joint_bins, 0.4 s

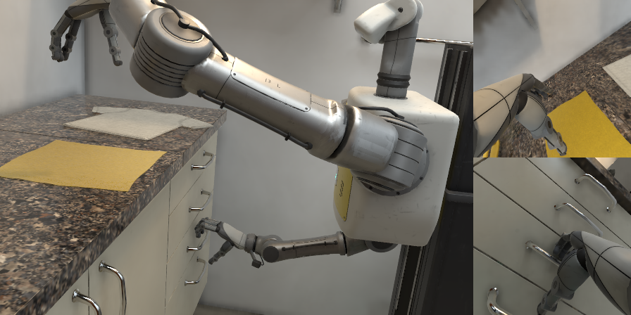R joints -22 15 -7 99 29 19 -15, 486 -384 14, 83 -4 -55, 55 -3 83, 88, tips 8 -14 131, 25 89 115, 5 91 120, -14 85 115. L joints 104 38 -48 68 -113 101 -134, 683 33 637, 0 0 -100, -100 0 0, 104, tips 9 10 133, 25 -112 135, 6 -113 135, -11 -113 131. Torso joints 489. Base. Camera 273 1008 742, 8 -96 -28, -99 -11 8

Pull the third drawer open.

130 131 125 121 129 132 130 216 128 128 128 128 128 128 128 128 128 128 128 128 128 128 128 128 128 128 128 255 128 128 128 128 128 128 128 128 128 128 128 128 128 128 128 128
